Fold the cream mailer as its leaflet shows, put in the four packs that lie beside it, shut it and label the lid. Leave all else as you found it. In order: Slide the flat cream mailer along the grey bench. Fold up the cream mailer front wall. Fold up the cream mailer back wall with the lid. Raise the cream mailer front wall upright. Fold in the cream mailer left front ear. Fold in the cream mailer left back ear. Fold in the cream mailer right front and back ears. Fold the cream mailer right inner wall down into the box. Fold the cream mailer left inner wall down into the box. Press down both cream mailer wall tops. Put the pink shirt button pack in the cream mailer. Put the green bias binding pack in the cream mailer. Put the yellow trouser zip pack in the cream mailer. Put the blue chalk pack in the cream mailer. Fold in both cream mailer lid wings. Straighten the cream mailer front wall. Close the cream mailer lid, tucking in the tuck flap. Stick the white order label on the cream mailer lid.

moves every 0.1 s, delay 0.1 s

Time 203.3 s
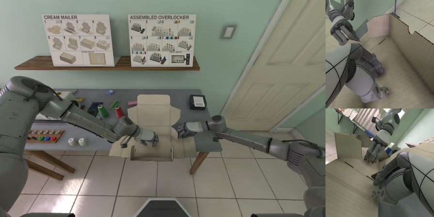C546 R529666344454589502411454503007t517539634i525563635m506562635r489563631e627603286 L479669336500600510400500498032t514474634i525427635m506426635r489425631e390562321 E500546

R464498487e489509506
R461497494
R462497502 Lt501497500
R466500510 Li500495502
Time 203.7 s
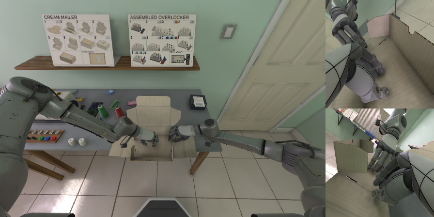C546 R516665340454589502411454503007t517539634i525563635m506562635r489562631e624606289 L480669336501600510400501498032t514475634i525427635m506426635r489425631e390562321 E500546

R471501519 Lt501497500
R478501524500501500500 Li500495501
R486500521 Lt501496499i500494501
R494500511 Li500494501
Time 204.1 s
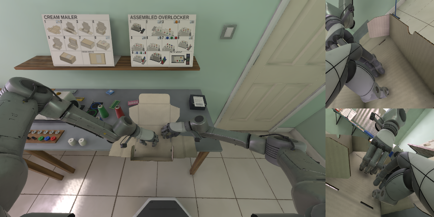C546 R505666348454589501412454504007t517539634i525563635m506562635r489562631e614608297 L480669336501600510400501498031t515474634i525427635m506426635r489425631e390562321 E500546

Rr499502501
hold
Li500494502
R507498494r500501500
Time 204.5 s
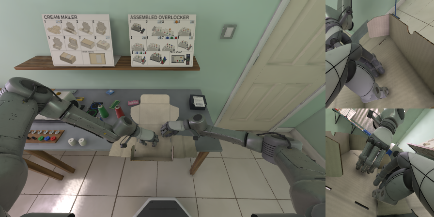C546 R504666349454589502411454504007t517539634i525563635m506562635r488563632e612608299 L480669336501600510400502498032t515474634i525426635m506426635r489425631e390562321 E500546

R519494482 Lt501496500
R532496484
R541502501 Li500493501
R542500511500499496500t500503500i500498500m500497500r500496500
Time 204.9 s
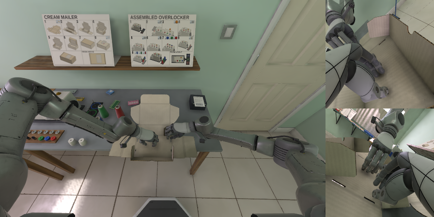C546 R514664345454589502411454504007t517539634i525563635m506562635r488564631e619606294 L479669336502600510400502498031t515473634i525426635m506426635r489425631e390563321 E500546

R538488509499499490500t501504500i500496500m500496500r500495500
R524475513495497483500t501504500m500495500r500495500
R505466531488496479500t501504500i500496500m500495500r500495500
R485466545484496478500t501504500i500496500
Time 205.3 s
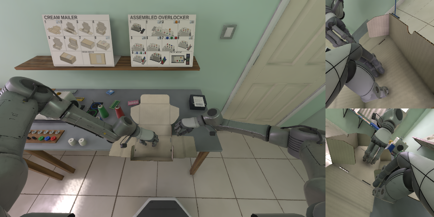C546 R527659351469595497405469503000t517543634i525559635m506558635r488559632e625593297 L479669336501600510400501498031t515473634i525426635m506426635r489425631e390562321 E500546

R466476544483496480500t500501500i500499500m501500500
R462488530487497485500t501509497i499495498m500497499
R474498510t503523490i497488495m499493497 Li501493502
R490505495t505536481i496480490m499488494
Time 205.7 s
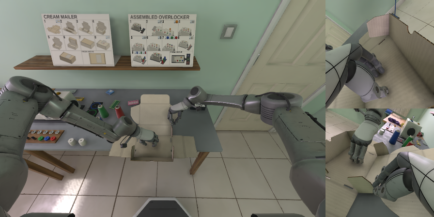C546 R517651364493597476400493502000t518546634i525557635m507555635r488556632e605576322 L480669335501600509400501498031t515473634i525425635m506426635r489425631e391562321 E500546

R499508488t505537478i496478489m499489494
R501506485504500500500t504535479
R500502479511500499500t504533481r500495500
R499500473517500499500t503529482 Lt500497500
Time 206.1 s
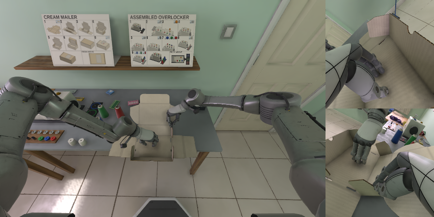C546 R515653360494598480400494502000t519554631i524559636m505546630r488556632e604576322 L479669335501600510400501498031t515473634i525426635m506426635r489425631e390562321 E500546

R499502469519500500500t503529482e524489488 Li500493502
R500500477515500501500t503529482e516490492
R500491494506499501500t503529482i496474487e507492497
R499484498501499501500t503529482e504491499 Lt500498500
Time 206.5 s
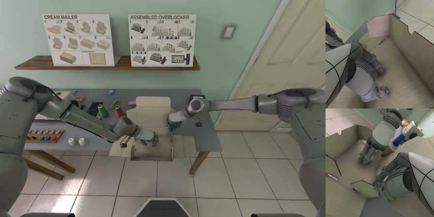C546 R515652351494600503400494501000t520555631i525561637m505545630r488551632e613569319 L479669336501600510400501498031t515473634i525426635m506426635r489425631e390562321 E500546

R499487479502500501500t503528483i495473487r500504500e509487496
R500493458506500502500t503528483e512481494 Li501492502
R499495450507499503500t503527483r500504500e507473498
R499496452506499502500t503527483e496463506
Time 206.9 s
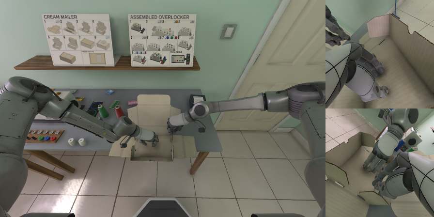C546 R515647341492599509400492501000t520556630i527561636m505544629r488554631e616562317 L479669335501600509400501498031t515473634i525426635m506426635r489425631e390562321 E500546

R499498456504500501500t503527483e490468509
R499498459502499500500t503527483e503498498 Le502509500
R498500457502499499500t503527483e525541479 Lt500498499
R500500457502500499500t503527483e533568464 Li501492502
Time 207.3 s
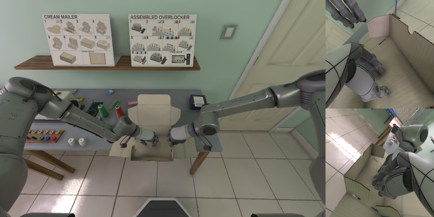C546 R515646320490598515401490499000t520557630i527561636m505544629r488555631e621558315 L480669335502600509400502498030t515472634i525425636m506426635r489425631e390562320 E500546

R501507470503501500500t503527483e523563466
R501515485503501500500t503527483e511545476
R499516498t503527483e502526488 Lt500501501
R499513506500500499500t503527483e499515495 Lt500502501i501489502
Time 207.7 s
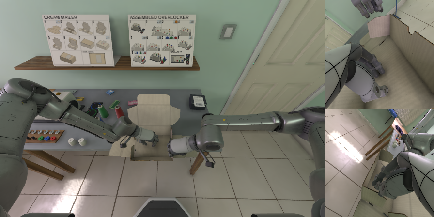C546 R515651313490598519400490500000t520557630i527561636m505544629r488555631e626578304 L480669336502600509400503498028t515471634i525427636m506426635r489425631e389563320 E500546

R499507513496499500500t503527483e497505501
R500503518493499500500t503527483e496501504 Lt499504500i501489501
R500503522491500500500t503526484i493474488m500500501
R500504521491501500500t503525484 Lt499505501
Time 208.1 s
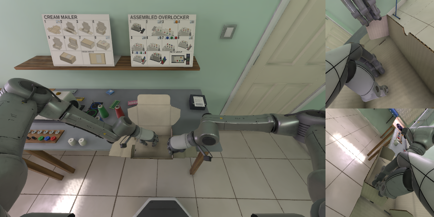C546 R515652318491599512400491499000t520557630i527561637m505544629r488555631e626580305 L480669336502600510400502498028t515470634i525427635m506426635r489425631e389563320 E500546

R501495510t500513492i495484493m500508503r500507501 Lt499505501i501489502
R505485495500501502500t495483503i499505499m500525506r500520501 Lt499506501
R523491478499508510500t494468504i500522499m500535505r500525501e533494465 Li501489502
R542507467495516518500t494464504i499522499m501534503r500524499 Lt499507502
